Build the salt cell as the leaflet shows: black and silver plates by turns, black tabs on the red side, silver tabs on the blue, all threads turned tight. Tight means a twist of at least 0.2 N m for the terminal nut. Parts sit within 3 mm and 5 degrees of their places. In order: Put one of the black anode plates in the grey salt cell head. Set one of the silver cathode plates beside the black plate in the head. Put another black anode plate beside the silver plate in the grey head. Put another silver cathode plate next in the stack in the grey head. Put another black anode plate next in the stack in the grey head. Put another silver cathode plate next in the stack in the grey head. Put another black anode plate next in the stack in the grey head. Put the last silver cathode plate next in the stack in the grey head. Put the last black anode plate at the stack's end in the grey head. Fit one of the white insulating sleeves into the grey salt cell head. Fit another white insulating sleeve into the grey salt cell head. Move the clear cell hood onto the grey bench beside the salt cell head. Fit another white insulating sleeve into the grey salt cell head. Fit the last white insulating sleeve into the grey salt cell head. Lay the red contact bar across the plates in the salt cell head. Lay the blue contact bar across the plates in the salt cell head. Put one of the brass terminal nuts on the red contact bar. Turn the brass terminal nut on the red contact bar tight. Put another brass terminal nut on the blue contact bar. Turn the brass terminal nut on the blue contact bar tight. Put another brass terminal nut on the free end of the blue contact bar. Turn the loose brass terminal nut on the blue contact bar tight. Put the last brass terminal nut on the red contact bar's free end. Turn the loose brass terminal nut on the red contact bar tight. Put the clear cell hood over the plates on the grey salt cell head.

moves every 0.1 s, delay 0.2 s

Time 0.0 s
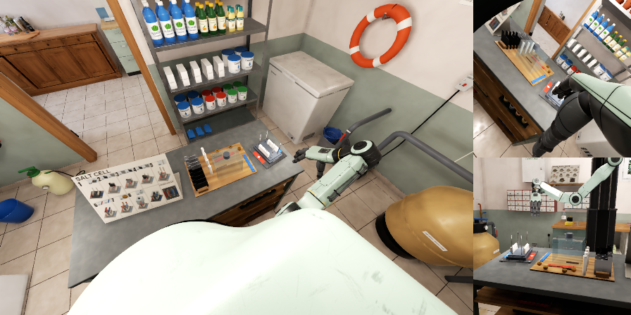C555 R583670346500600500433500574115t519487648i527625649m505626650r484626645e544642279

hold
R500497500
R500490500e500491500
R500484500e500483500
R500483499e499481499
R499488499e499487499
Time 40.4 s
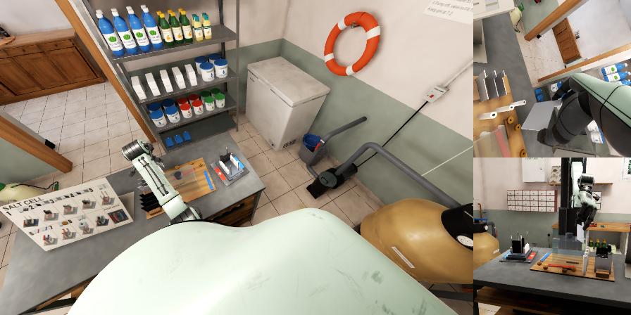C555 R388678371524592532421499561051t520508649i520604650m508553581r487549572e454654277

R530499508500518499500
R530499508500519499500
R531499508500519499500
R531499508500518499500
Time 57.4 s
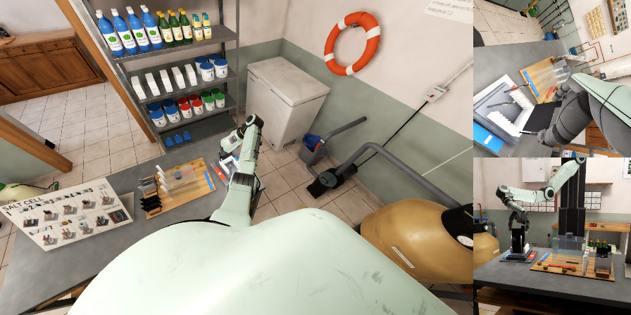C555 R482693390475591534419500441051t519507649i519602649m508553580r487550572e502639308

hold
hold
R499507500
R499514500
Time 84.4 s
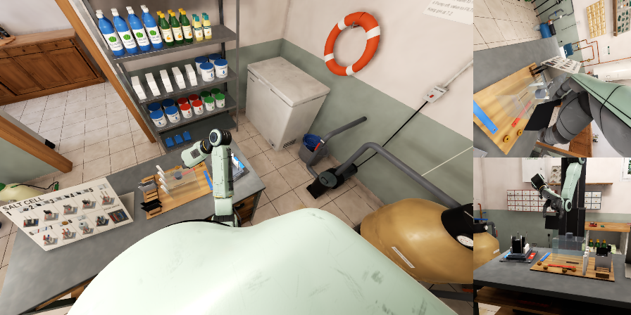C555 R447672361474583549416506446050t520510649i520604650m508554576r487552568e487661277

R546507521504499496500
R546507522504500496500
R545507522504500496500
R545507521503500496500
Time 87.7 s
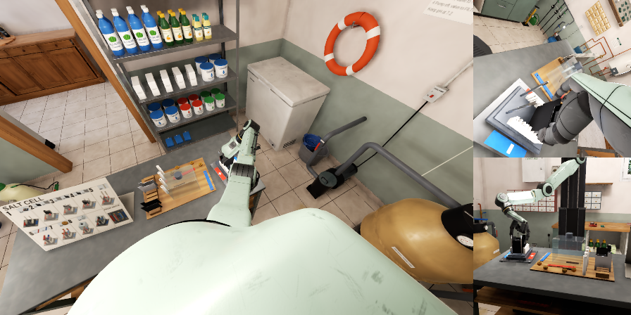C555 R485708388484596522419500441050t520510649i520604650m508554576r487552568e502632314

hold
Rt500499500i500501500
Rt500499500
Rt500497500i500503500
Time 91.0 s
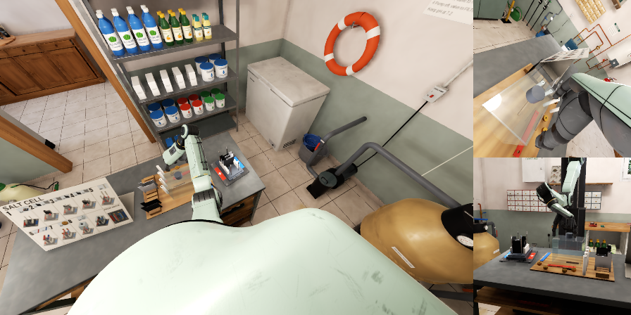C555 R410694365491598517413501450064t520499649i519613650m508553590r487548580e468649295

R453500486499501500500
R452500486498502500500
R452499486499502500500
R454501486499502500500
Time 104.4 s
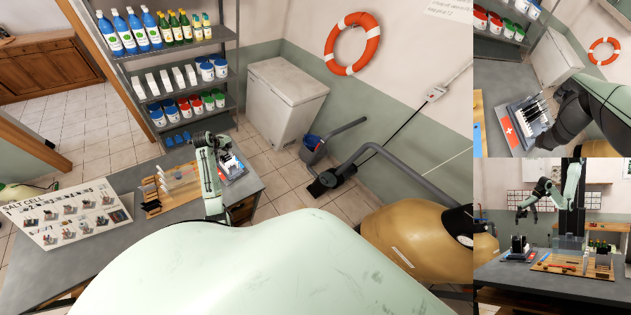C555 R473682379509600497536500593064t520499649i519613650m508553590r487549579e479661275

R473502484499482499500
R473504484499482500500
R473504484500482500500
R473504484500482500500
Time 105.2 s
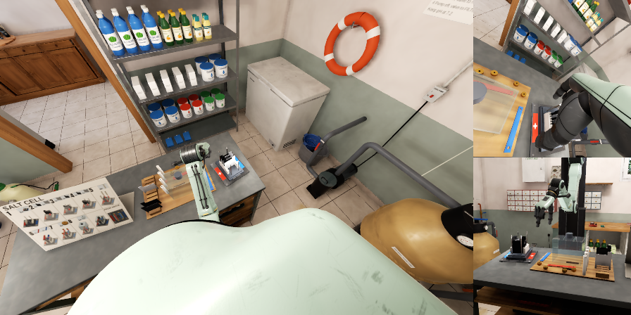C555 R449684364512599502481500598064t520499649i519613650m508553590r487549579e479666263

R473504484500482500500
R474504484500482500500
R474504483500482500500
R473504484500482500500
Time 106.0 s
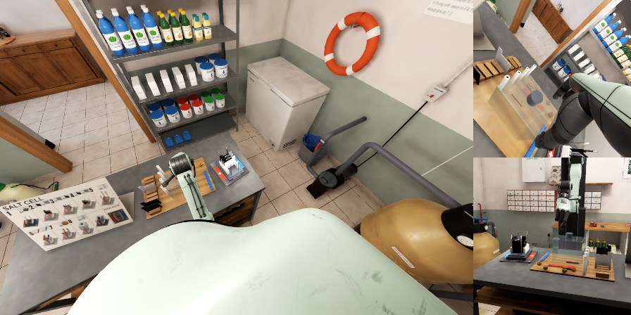C555 R427687351511599510435500576064t520499649i519613650m508553590r487549579e478667257

R474504483500482500500
R474504483501482500500
R473503484501482500500
R473503484500482500500
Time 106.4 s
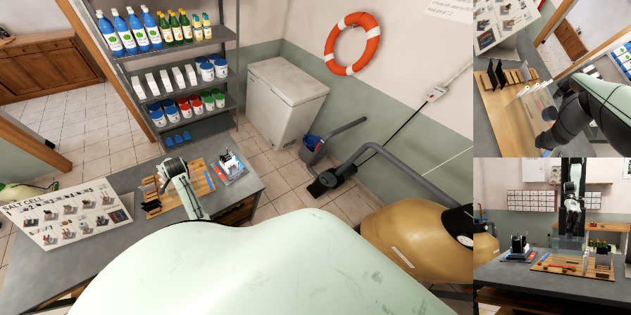C555 R415689344509599514417500555064t520499649i519613650m508553590r487549579e477667256

R474504484500482500500
R474504484500482500500
R474503484500482501500
R474503484500482501500
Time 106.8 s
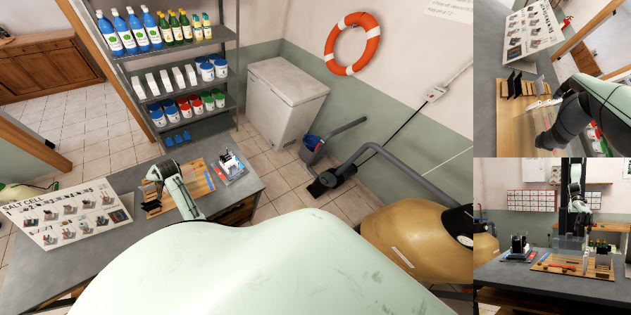C555 R401690336505598517404501526064t520499649i519613650m508553590r487549579e474666258

R474504485501483500500
R474504485501483500500
R474504484500482501500
R474505484500482501500
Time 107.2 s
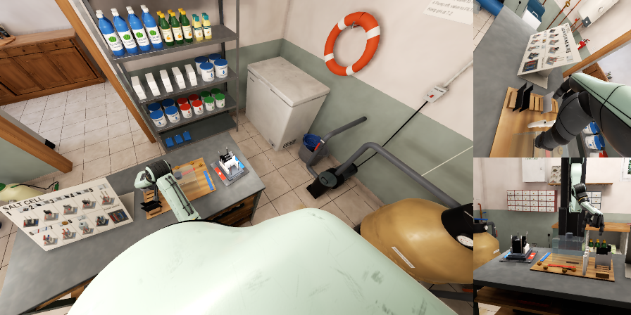C555 R389692329501598520400501499064t520499649i519613650m508553590r487549579e469665260

R476510485500482500500
R479516488500482501500
R487523492500482501500
R493525495501484501500
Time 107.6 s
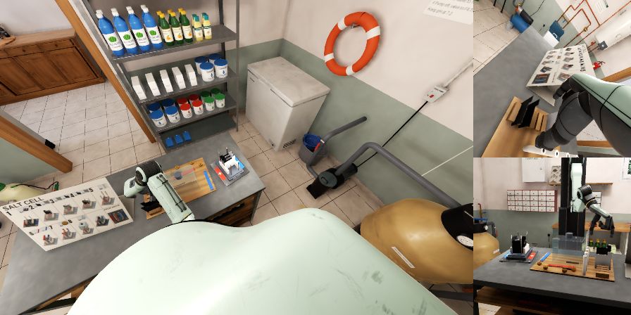C555 R378697322495598519404500471064t520499649i519613650m508553590r487549579e464663264

R497516498500491501500
R500505500
R501500500500500500500
hold
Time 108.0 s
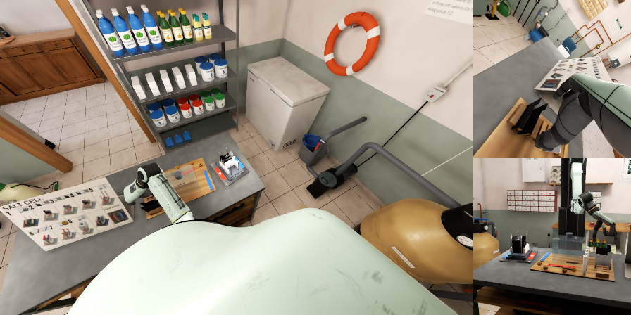C555 R376704321491598519410500457064t520499649i519613650m508553590r487549579e463662265

R500501500t500503500i500498500
R500509501t500504501i500497501
R500517501t500506501i500494501m500500497r500500497
R501521500t500501500i500499500m499500500r500499500
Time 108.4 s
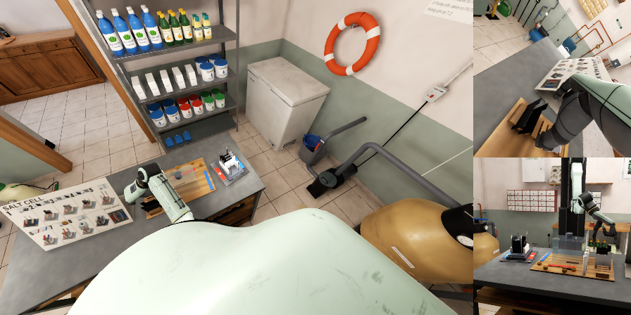C555 R376706321491598519410500457061t520501649i520611650m508553590r487549579e463662265

R500521500t499503500i500496500m500500498r500500499
R500519499i500498500m500500497r500500498
R500515499t500499500i500501500m500500501r500500501
R500508500
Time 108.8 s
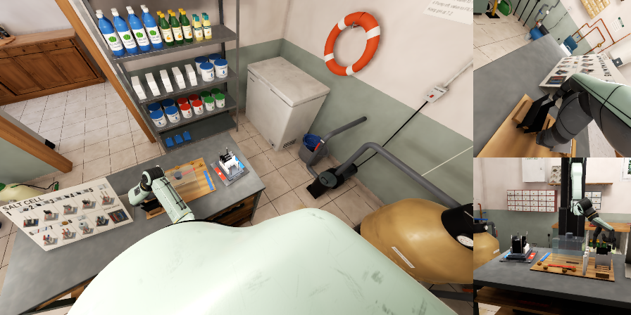C555 R376715321491598519410500457056t519505649i520607650m508553587r487549578e464662264

hold
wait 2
Rt500503500i500497500
hold
hold
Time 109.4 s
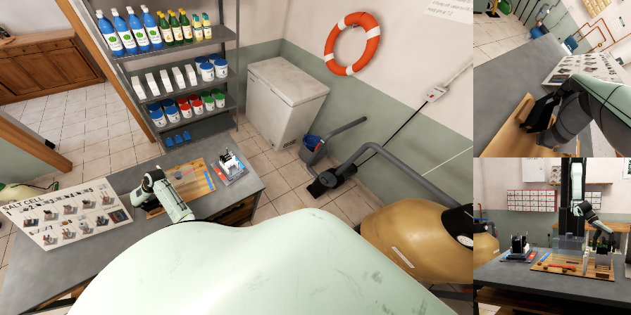C555 R376717321491598519410500457057t520504649i520608650m507553589r487548579e464662264

Rt500503500i500497500
hold
Rt500503500i500497500
Rt500499500i500497500
Rt500499500i500501500
Rt500503500i500497500m500500498r500500498
Rm501500496r500500497
Rr500500496
Rt500504500i500497500m500500496r500500496
Rm500500496
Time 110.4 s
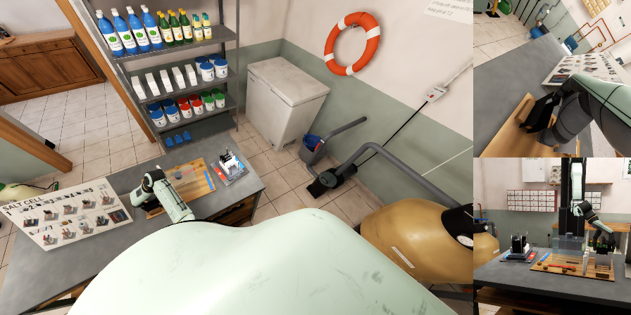C555 R376717321491598519410500457052t520507649i519604650m508553586r487548577e464662264

Rr500501498
Rt500505500i501495500m500500497r500501498
R500495500t500506500i501494500m500500498r500501498
R501490500501500501500m500501497r500501497
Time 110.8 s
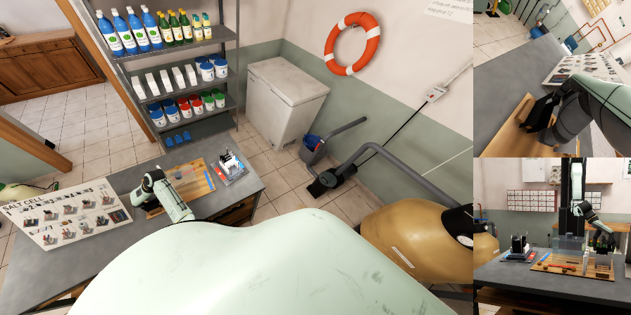C555 R376717321491598519410500457051t520508649i519603650m508553582r487549573e464662264

R501484499501500502500t500507500i500494500
R501480499501500502500r500501498
R500474500502499502500
R500470500502499502500
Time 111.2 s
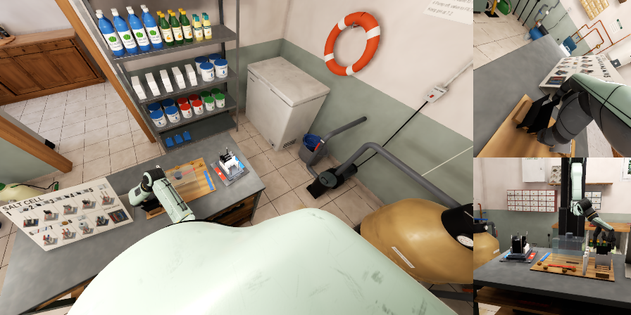C555 R376710321489597520410499457051t520508649i520603650m508554579r487550570e465663263

R500465500502499502500
R501461500502499502500
R501455500502498502500
R501451500502498503500
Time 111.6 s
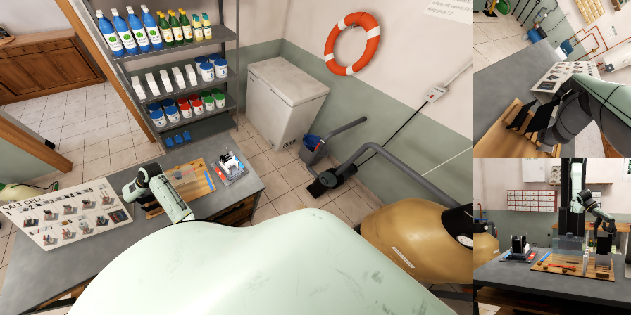C555 R376695321485596524410497455051t520508649i520603650m508554579r487551570e465663264

R505450502502499503500
R512452505503499503500
R524459511504498504500
R536470517505498504500
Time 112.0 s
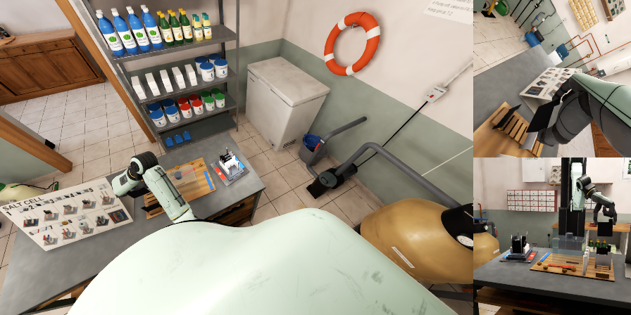C555 R379673322480594528412495453051t520508649i520603650m508554579r487551570e463661267

R544485521505498502500
R547497523504499501500
R548504523505499501500
R548508523505498500500
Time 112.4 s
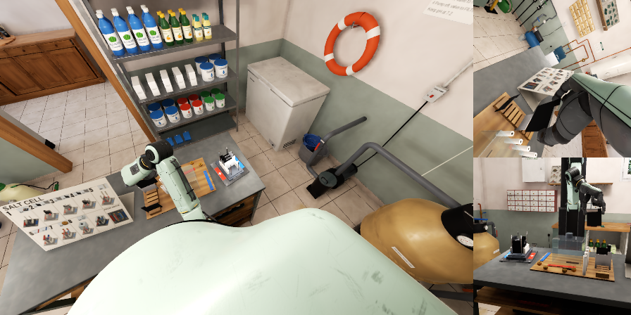C555 R394664329475591533413494451051t520508649i520603650m508554579r487551570e467662270

R547509523505499499500
R548509523505499499500
R548508523506499499500
R548509523506499498500
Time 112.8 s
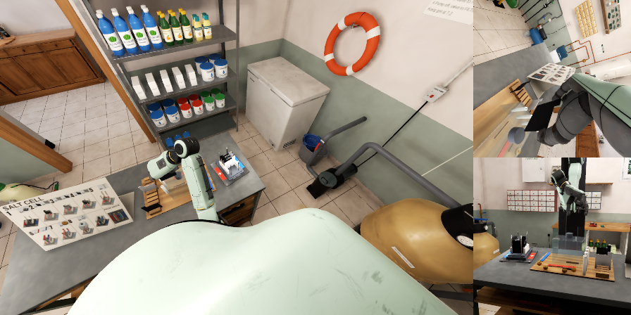C555 R417667341473587541415497448051t520508649i520603650m508554579r487551570e478663270

R548509523506499498500
R548508523506500498500
R548508523506500497500
R548508523506500496500
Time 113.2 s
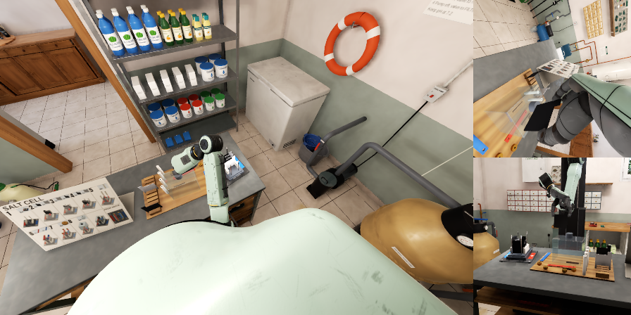C555 R436670350473584547415502447051t520508649i520603650m508554579r487551570e483663270

R548509523505500496500
R547508523505500496500
R547508523505500495500
R547508523504500494500
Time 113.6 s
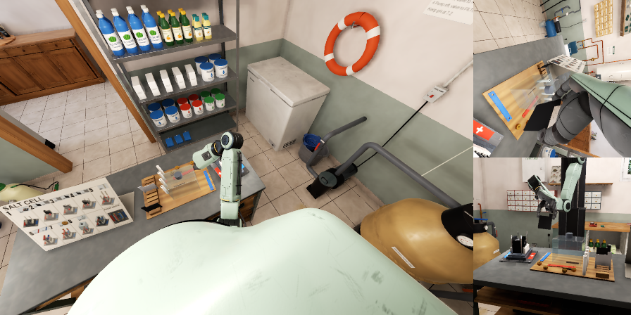C555 R460674362476580555416511447051t520508649i520603650m508554579r487551570e491662275

R548507524502500494500
R546508524501500495500
R541514524499500495500
R533521523496500495500
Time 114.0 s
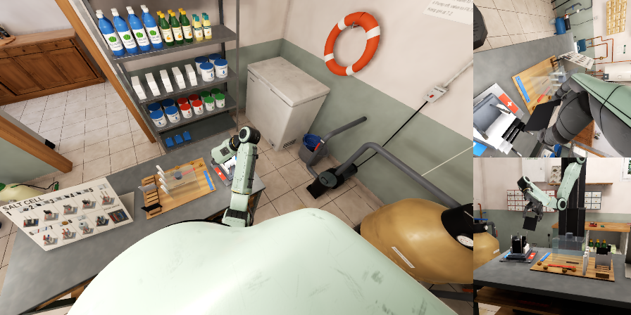C555 R478677371481580557418519447051t520508649i520603650m508554579r487551570e496659280

R517525519491500496500
R502528515487500497500
R495524511484500498500
R495517509483501498500
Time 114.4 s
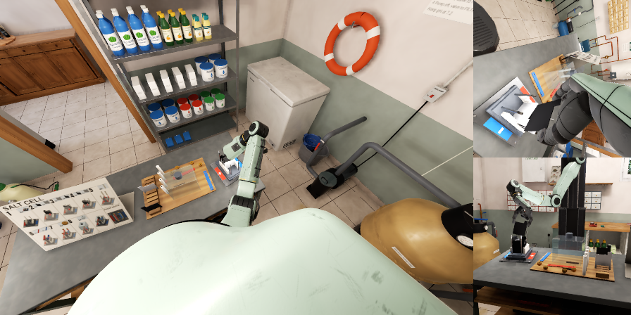C555 R489688381485587546419516443051t520508649i520603650m508554579r487551570e501651294

R497511507485501498500
R498508505486500498500
R498506504487500499500
R499503502492500499500
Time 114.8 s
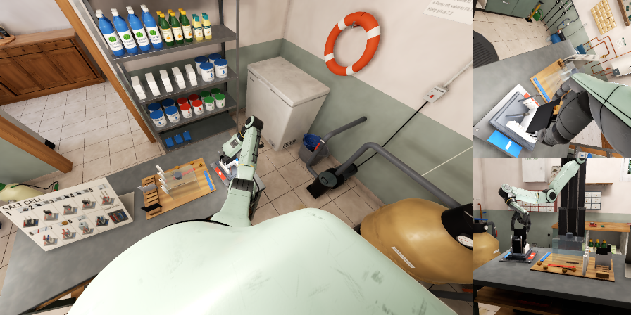C555 R488695383487596524419504441051t520508649i520603650m508554579r487551570e502640307

R499501500
hold
hold
R500506500500501500500
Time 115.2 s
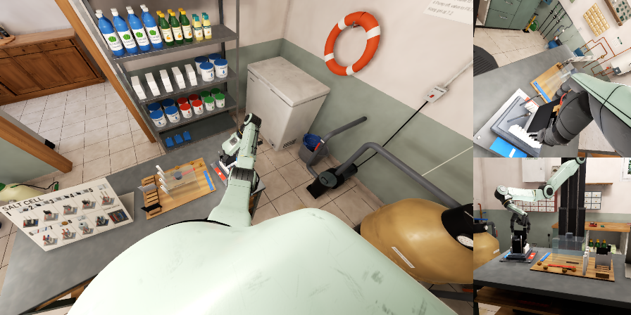C555 R488696383488598517419500441051t520508649i520603650m508554579r487551570e502636311

R500513501
R500514501
R500511500
hold
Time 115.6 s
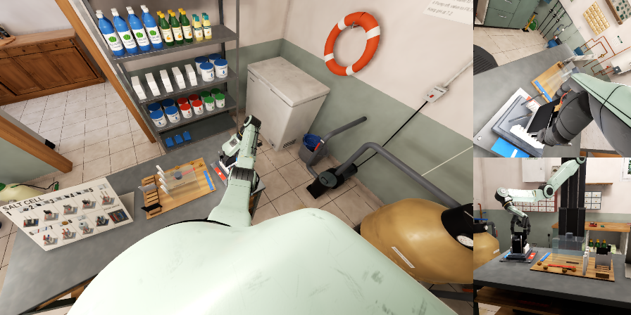C555 R488701383488598517419500442051t520508649i520603650m508554579r487551570e502635312

R500501499
hold
hold
R500507501
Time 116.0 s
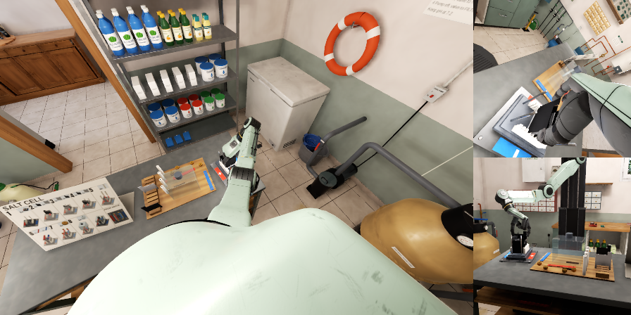C555 R488702383488598517419500442051t520508649i520603650m508554579r487551570e502635312

R499514501
R499516500
R500513500t500505500i500495500m500500499
R500507501t500502500i500498500
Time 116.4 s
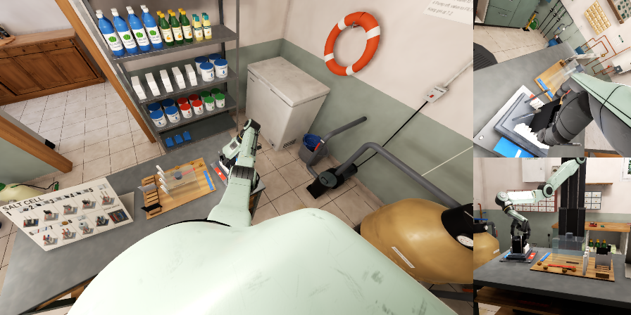C555 R487707383488598516419500442051t520508649i520603650m508554579r487551570e502634313

Rt500499500i500501500m500500501
Rm500500501
R500500499t500499500i500501500
Rt500499500i500501500
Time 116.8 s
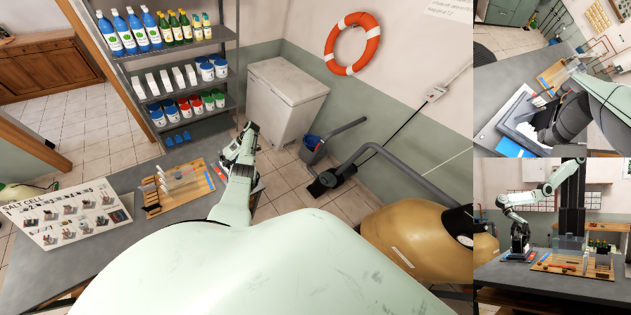C555 R487709384488598517419500442053t520507649i519605650m508554579r487551570e502633314

Rt500497500i500503500
Rt500493500i500507500m500499503r500499503
Rm500499506r500499506
Rm500500507r500499507
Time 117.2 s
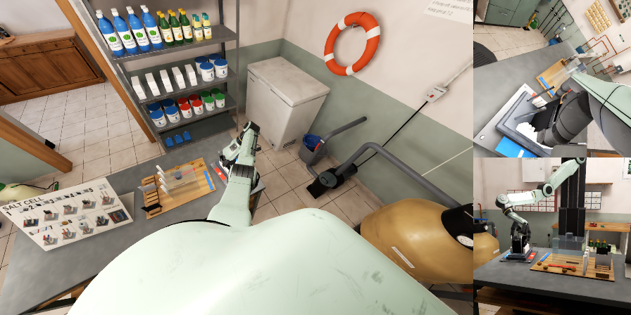C555 R487709383488598517419500442058t520504649i519608650m508553580r487550570e502633313

Ri500502500m500500506r500499506
Rm500500504r500499504
Rm500500503
Rm500500502
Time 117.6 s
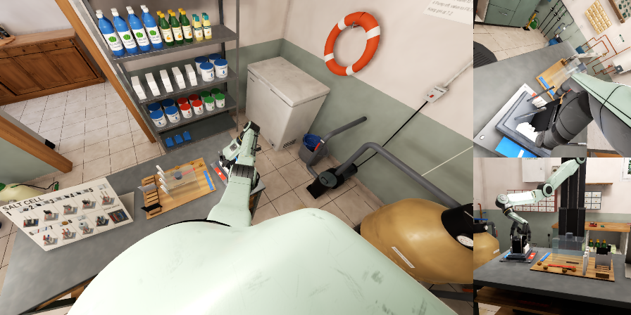C555 R487709383488598517419500442064t520500649i519613650m508553588r487548579e502633313

Rr500500501
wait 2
R500491500503500500500
R500483499506500501500
R500480498508500501500
R499478497508500501500
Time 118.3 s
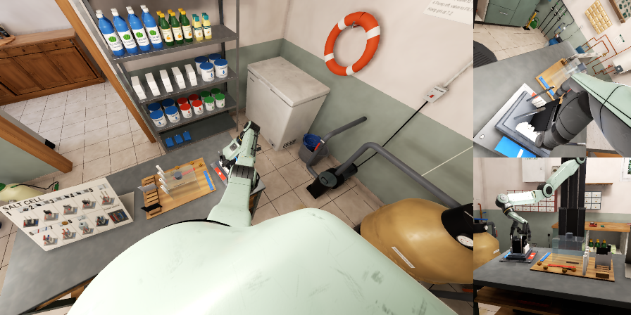C555 R487707384488597520419502442064t520499649i519613650m508553590r487548580e502637309

R497473497509501501500
R496469497510501502500
R490468494510501502500
R481469491511501503500
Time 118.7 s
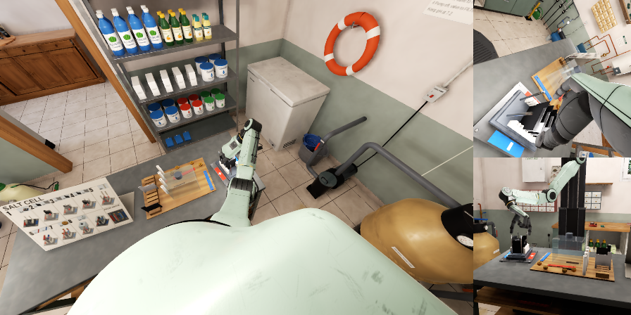C555 R487695383487593533418509443064t520499649i519613650m508553590r487548580e501646301

R472473489510501504500
R462482487504501504500
R455491486499501503500
R452499486497501503500
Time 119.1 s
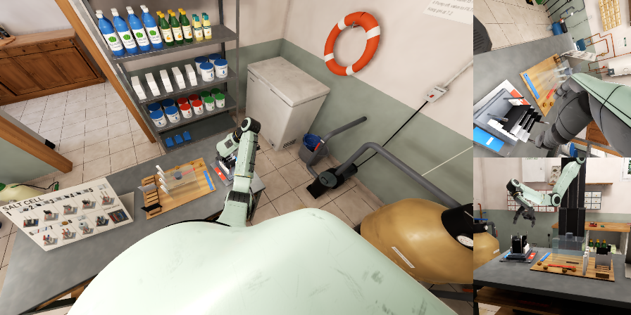C555 R477682380484587547417513446064t520499649i519613650m508553590r487548580e496653292

R452504486496501503500
R452506485496501503500
R453506484497500503500
R453505485497501503500
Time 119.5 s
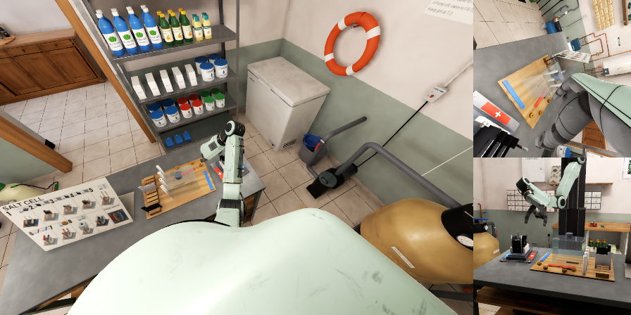C555 R456682373482589543415508448064t520499649i519613650m508553590r487548580e488656287

R452505486496501502500
R452506485496501501500
R453506485497501501500
R453505485497501502500
